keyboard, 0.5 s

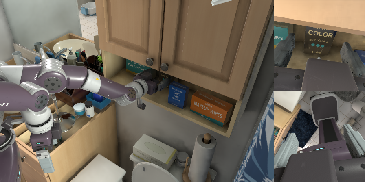R -256 609 474, 0 100 0, 17 0 -99, 94. L 97 607 892, 60 13 79, 79 0 -61, 94. Camera 703, 0 61 79, 100 -1 0

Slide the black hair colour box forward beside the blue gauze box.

L> d31 w37 q1
